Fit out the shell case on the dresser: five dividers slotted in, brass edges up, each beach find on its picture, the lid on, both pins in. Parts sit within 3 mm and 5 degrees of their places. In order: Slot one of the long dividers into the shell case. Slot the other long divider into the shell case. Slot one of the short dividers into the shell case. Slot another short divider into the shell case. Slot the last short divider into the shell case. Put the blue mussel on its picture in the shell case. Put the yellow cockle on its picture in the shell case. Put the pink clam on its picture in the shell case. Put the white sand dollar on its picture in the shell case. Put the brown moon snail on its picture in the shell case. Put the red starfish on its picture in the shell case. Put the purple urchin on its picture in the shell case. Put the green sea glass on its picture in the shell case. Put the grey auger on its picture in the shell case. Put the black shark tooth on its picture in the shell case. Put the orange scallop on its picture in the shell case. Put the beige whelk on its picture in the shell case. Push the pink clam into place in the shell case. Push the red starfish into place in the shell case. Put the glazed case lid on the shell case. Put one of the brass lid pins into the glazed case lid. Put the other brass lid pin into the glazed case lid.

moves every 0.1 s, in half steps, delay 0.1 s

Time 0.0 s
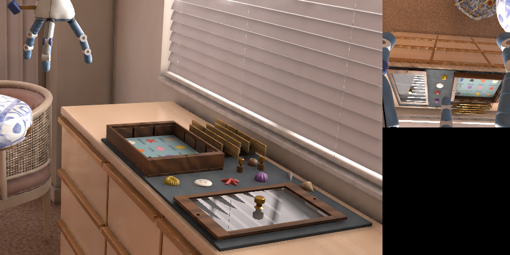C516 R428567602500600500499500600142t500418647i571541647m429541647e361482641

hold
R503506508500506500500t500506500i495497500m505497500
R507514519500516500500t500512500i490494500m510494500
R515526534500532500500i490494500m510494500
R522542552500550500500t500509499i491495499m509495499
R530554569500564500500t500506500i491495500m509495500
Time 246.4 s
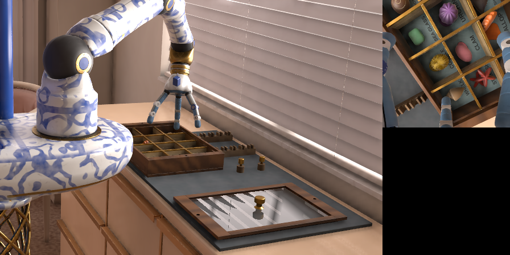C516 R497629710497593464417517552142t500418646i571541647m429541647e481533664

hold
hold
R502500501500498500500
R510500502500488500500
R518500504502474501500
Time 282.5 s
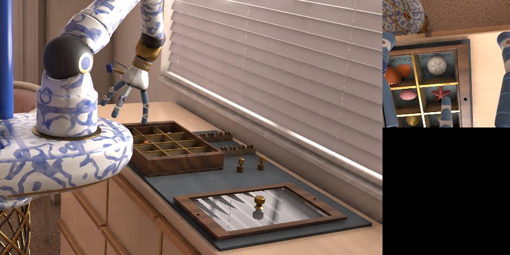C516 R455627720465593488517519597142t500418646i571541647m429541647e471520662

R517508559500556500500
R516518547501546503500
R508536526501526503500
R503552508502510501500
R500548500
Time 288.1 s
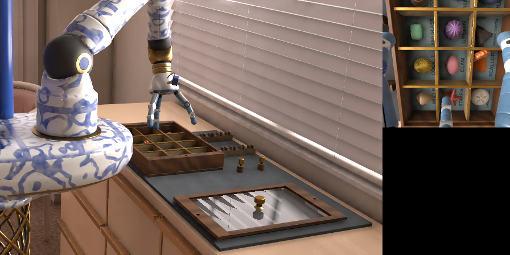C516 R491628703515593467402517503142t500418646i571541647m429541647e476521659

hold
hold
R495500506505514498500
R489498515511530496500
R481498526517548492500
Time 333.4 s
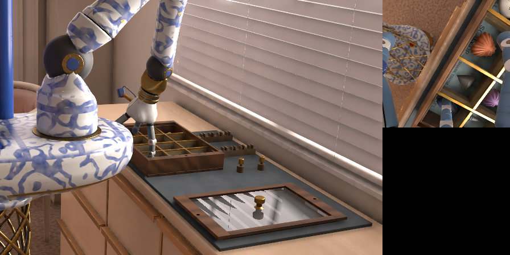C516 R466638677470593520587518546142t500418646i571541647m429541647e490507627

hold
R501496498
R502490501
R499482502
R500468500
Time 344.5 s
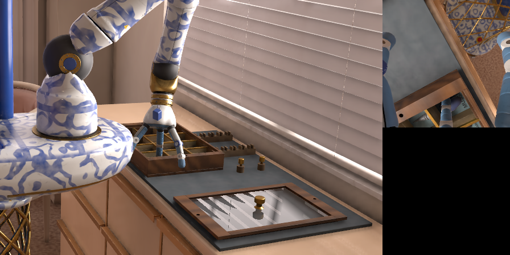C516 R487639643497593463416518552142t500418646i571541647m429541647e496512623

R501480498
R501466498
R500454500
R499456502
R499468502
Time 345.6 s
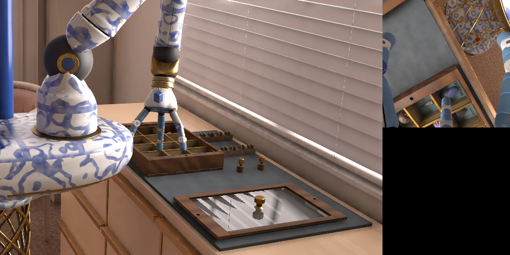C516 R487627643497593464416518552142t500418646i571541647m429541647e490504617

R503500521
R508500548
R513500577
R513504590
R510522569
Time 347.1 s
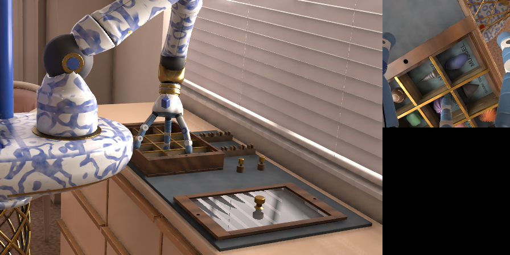C516 R492636665497593463416518552142t500418646i571541647m429541647e498518632

R498472499
R498462499
R502458501
R502474501
R500492500
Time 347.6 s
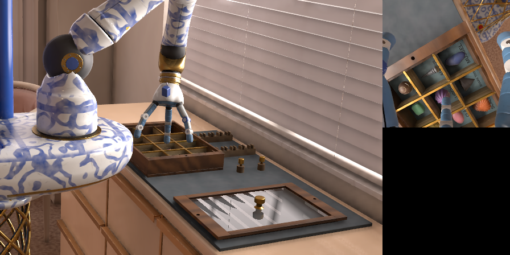C516 R492627665498593464417518552142t500418646i571541647m429541647e495513629

hold
hold
R494500504504514497500
R488498507508534493500
R477498511511554490500
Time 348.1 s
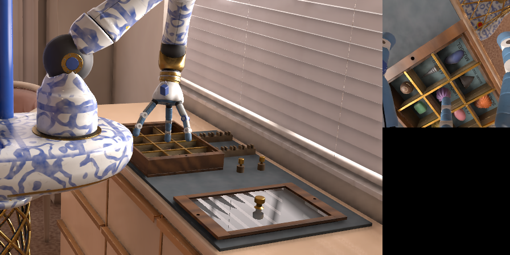C516 R491627666496594465421519559142t500418646i571541647m429541647e494512629

R471498515516572490500
R467498518516584490500
R466498517514588493500
R466498517514590498500e482478481
R466498517513592501500
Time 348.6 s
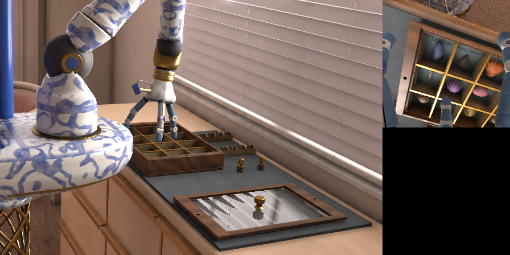C516 R482627670486598484483513598142t500418646i571541647m429541647e488506627

R466498517510590507500
R465500519508588511500
R466500517506590516500
R466500517504588520500
R468502516501582521500
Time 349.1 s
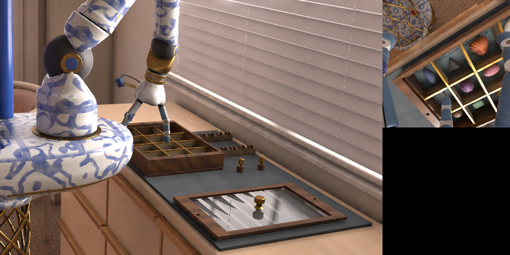C516 R472627676475596508562510578142t500418646i571541647m429541647e484501623

R472510513501568521500
R483532508502540514500
R495552502501514507500
R498550499
R501534498
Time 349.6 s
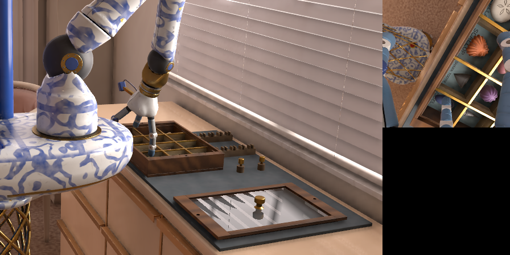C516 R467635679469593520587519546142t500418646i571541647m429541647e489505625

R503516495501500498500
R505506494
hold
R501498498
R498490499
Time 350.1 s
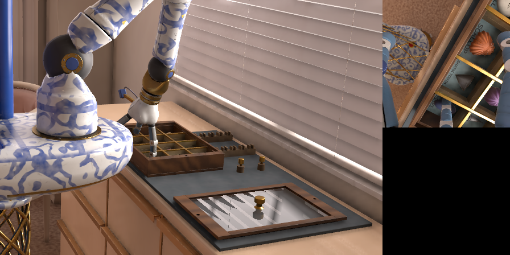C516 R467638678469593520587519546142t500418646i571541647m429541647e492509627

R497480501
R499466502
R502454501
R501456498
R501468498
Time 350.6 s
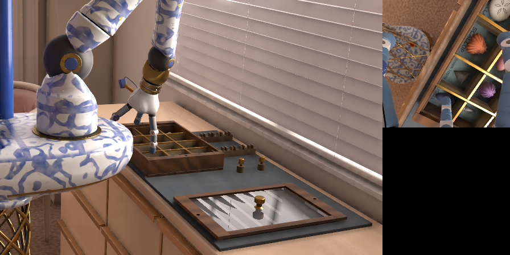C516 R467630678470593520587518546142t500418646i571541647m429541647e487503623

R500484500
R500494500
hold
hold
R502500490499486497500
R508500479499470493500
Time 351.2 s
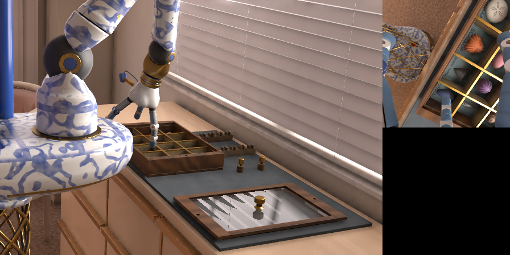C516 R467627678469593520587518546142t500418646i571541647m429541647e485501620

R512500466499452488500
R515500454499434488500e501500489
R516500448496424489500e506502487
R518500442494420493500
R518500442493418497500
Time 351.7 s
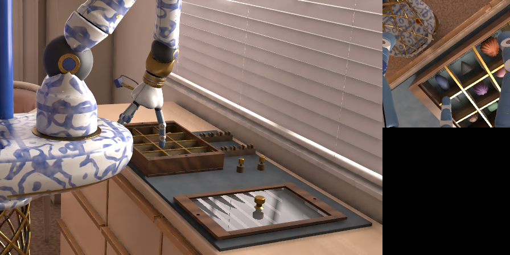C516 R471627667472596505555512582142t500418646i571541647m429541647e485500618

R517500444494418499500
R517500444494418504500
R517500444492420507500
R517504449490426511500
R513512458490438511500
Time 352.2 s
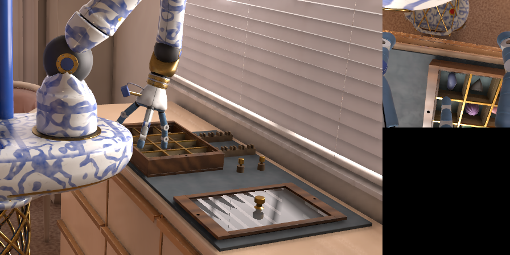C516 R476627651477595480482516597142t500418646i571541647m429541647e489502615

R507532475495462506500
R502552490
R501548498
R498534499
R495516502
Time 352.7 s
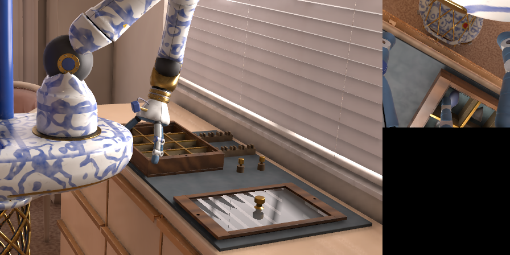C516 R478636645479593470453518587142t500418646i571541647m429541647e496510619

R495504506
R496500505
R497498501
R501490498
R501480498
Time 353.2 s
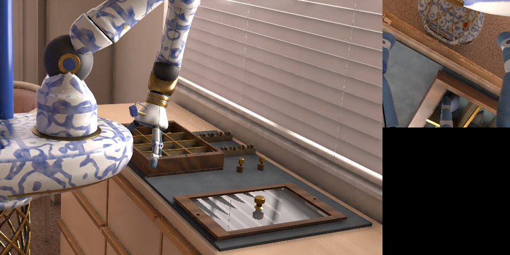C516 R477638645479593470454518587142t500418646i571541647m429541647e496512621

R500466500
R500456500e483474474
R500458500e483478474
R500468500
R499480502
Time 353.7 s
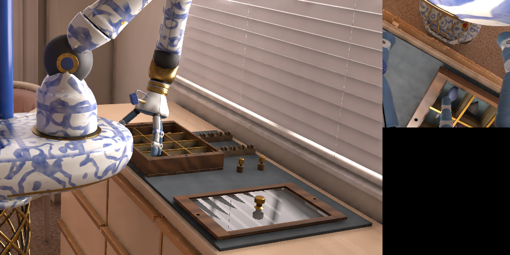C516 R477630645480593470454518587142t500418646i571541647m429541647e492506616

hold
hold
hold
hold
R498500510501512498500
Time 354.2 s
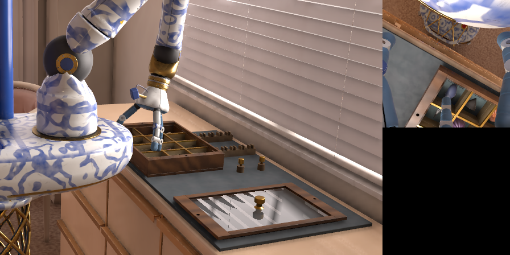C516 R477627645479593470454518587142t500418646i571541647m429541647e491504615

R494500522502524496500
R490500535504540497500
R487500547504556495500
R485500555504566497500
R484500559503570499500
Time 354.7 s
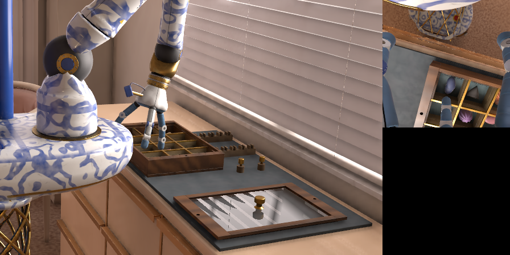C516 R475627653475594478482517597142t500418646i571541647m429541647e490504617

R483500560501572503500
R484500559500570504500
R486508549502560505500
R489518537501546507500
R492536521500526504500
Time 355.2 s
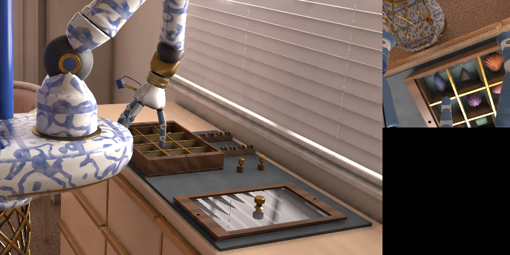C516 R470628669465594498542518589142t500418646i571541647m429541647e490505621

R497548507
R500542500
R502530496
R499516493
R498504490
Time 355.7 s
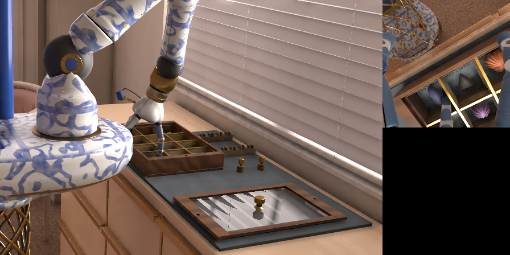C516 R469638672463593502552519583142t500418646i571541647m429541647e495512626

hold
hold
R500492500
R499480502
R500464500
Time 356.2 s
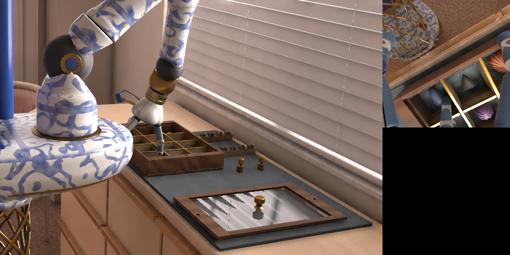C516 R469638671463593502552519583142t500418646i571541647m429541647e495511625

R501456498e485474471
R500458500
R500468500
R500482500
hold
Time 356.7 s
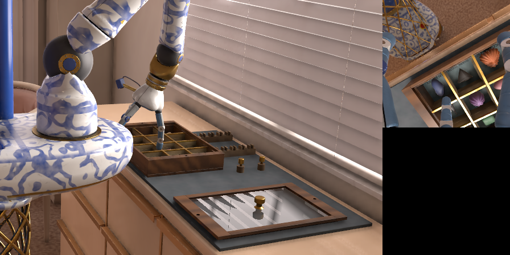C516 R469628671464593502552518583142t500418646i571541647m429541647e490505620

hold
hold
hold
R510498507499512497500
R522498519496524494500
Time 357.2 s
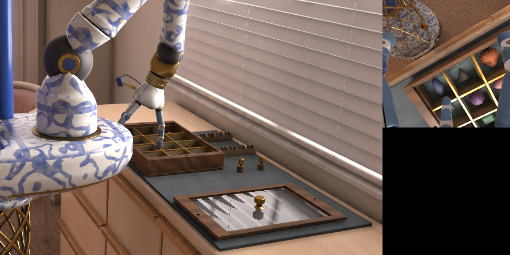C516 R469627671464593502553519583142t500418646i571541647m429541647e490505619

R538500533491540491500
R552500544488556488500
R563500554490570484500
R571500562492580483500
R576498564496584485500
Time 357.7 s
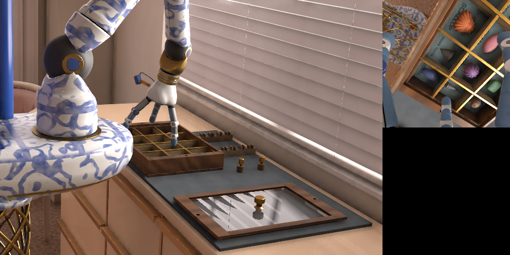C516 R482627682476597509588517545142t500418646i571541647m429541647e485503626

R576498564498584486500
R576500564501584487500
R576500564508586488500
R576498564511586490500
R574498563514584493500
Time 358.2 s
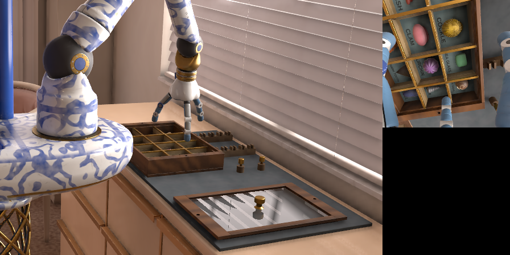C516 R504627700498598520594509467142t500418646i571541647m429541647e479505639

R574500563518582495500
R571502560520578496500
R558506551518564495500
R542516537515548496500
R524534520510526498500
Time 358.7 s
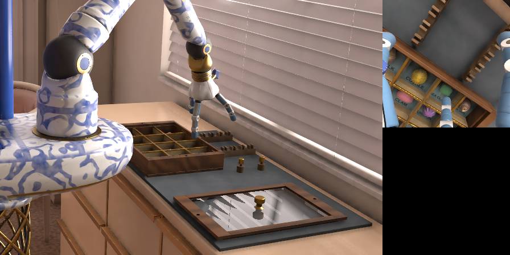C516 R522628716517594529552516416142t500418646i571541647m429541647e474512652

R508550506
R501546498
R499532497
R499516493
R501506489
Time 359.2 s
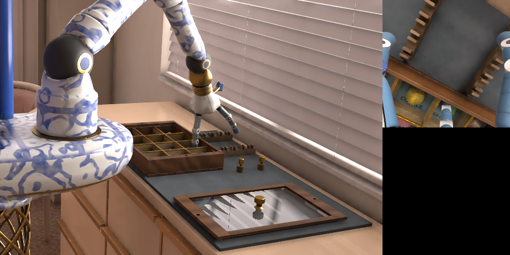C516 R524639718520593530546518413142t500418646i571541647m429541647e477519657

R502500486
R504498486
R503498488
R501500487
R501500487
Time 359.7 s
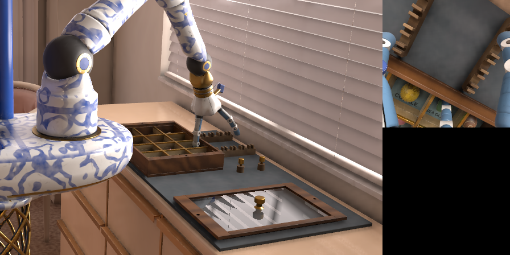C516 R525639715520593531546518413142t500418646i571541647m429541647e478519655

R503500488
hold
R501498498
R500490500
R499480502
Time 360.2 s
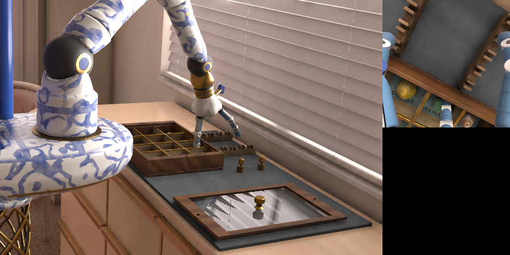C516 R525638713520593531546518413142t500418646i571541647m429541647e479518654

R500466500
R501456498e488474483
R501458498e491476482
R500466500
R500482500
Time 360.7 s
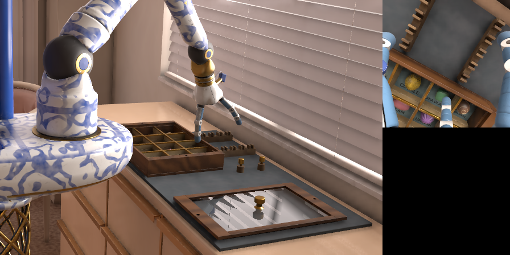C516 R525629713520593531546518413142t500418646i571541647m429541647e477512651

hold
hold
R500500500
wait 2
R506498492500512500500
R515498483499528502500
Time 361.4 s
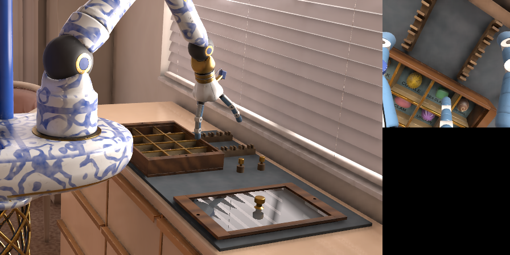C516 R525627712520593530545518413142t500418646i571541647m429541647e476511650

R523498473499544502500
R530500465500556500500
R527508466498556499500
R522518471499546497500
R514536484499526497500
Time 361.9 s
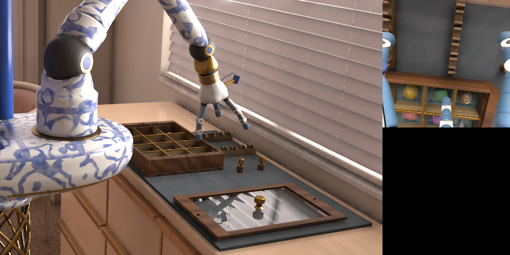C516 R532629704530594518504518402142t500418646i571541647m429541647e468513656

R505550494
R500546500
R498534499
R495516497
R493504497
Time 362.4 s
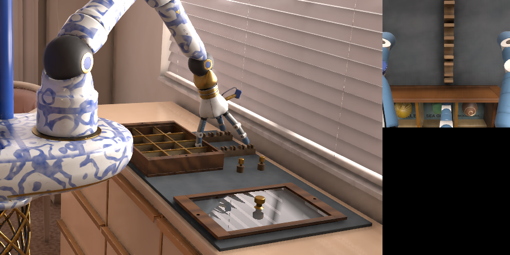C516 R533639703532594516496518402142t500418646i571541647m429541647e469520662

R492498498
R492500498
hold
R498498499
R500490500
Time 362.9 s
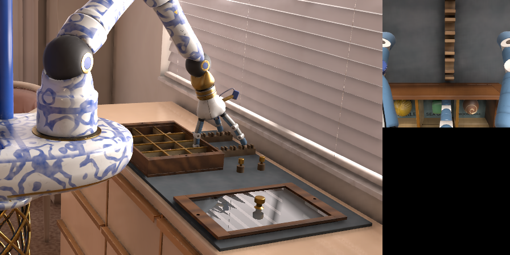C516 R531639702532593516497518402142t500418646i571541647m429541647e468519662

R502478501
R502464501
R500452500
R498456499
R501464498
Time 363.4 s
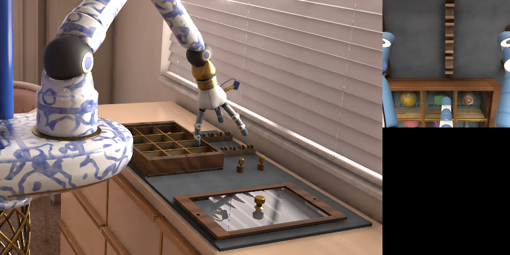C516 R532631702532593516497518402142t500418646i571541647m429541647e466515660

R500480500
hold
hold
hold
R494500495496486500500
R485500491488468501500
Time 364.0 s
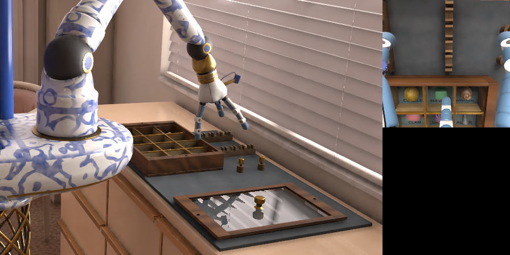C516 R532627702532593516497518402142t500418646i571541647m429541647e464512659

R475500488479446503500
R468500483471430504500e523486473
R463502480471418506500e528484469
R461502480472414507500
R459502479476412509500
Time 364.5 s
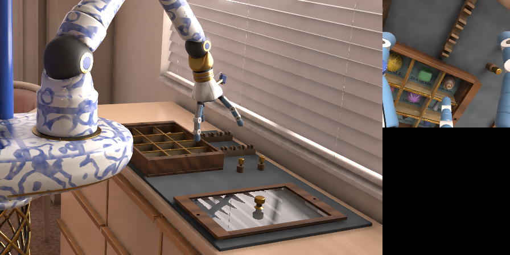C516 R524628698522597511548499412142t500418646i571541647m429541647e468509653

R459502479477412511500
R462500478481412513500
R459502479484412515500
R459502479486412516500
R459502479488412516500
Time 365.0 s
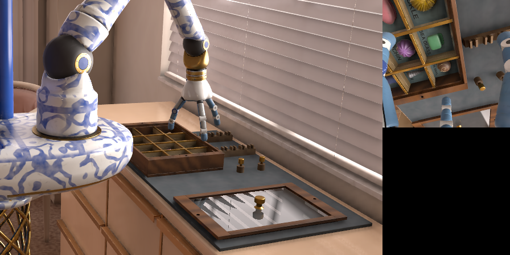C516 R513628692507600504598494479142t500418646i571541647m429541647e475507645

R459502479492410518500
R461502480495410520500
R461502480499412522500
R459502479501412522500
R459502479502412523500
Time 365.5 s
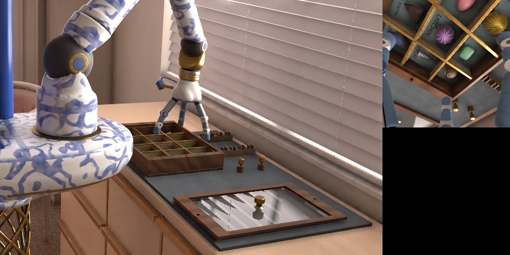C516 R501628686490599496579510560142t500418646i571541647m429541647e483507638

R461504480506414525500
R465506481509420524500
R468510483508432521500
R478532490505460513500
R493552497502486505500e531538510
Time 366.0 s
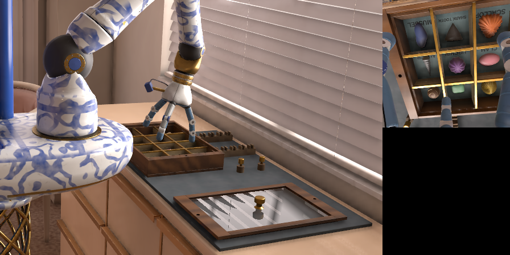C516 R491630681476596489512514598142t500418646i571541647m429541647e491511633

R498548499e524534511
R500532500500500500500e513522510
R500516504e505512509
R501506507e501506507
R503500508e497502505
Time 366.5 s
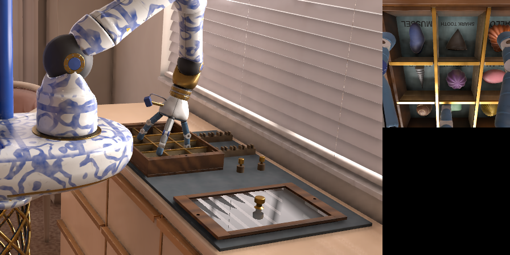C516 R490640681474596488505514599142t500418646i571541647m429541647e496519635

R501498507
R500498504
hold
R500492500
R501480498
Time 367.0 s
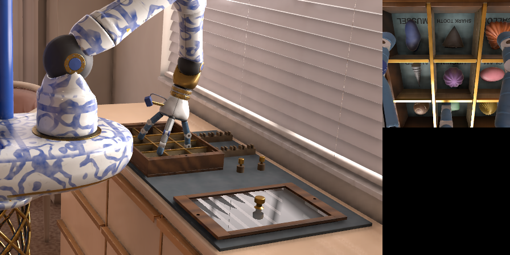C516 R490640682474596488505514599142t500418646i571541647m429541647e496519636

R501466498
R500456500
R499460502
R499470502
R502482501
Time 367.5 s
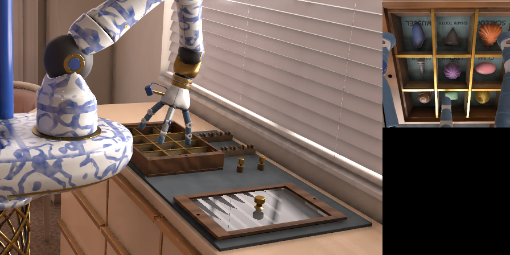C516 R490631682475596488505514599142t500418646i571541647m429541647e493514633

hold
hold
hold
R494496508497500505500
R491494515496500509500
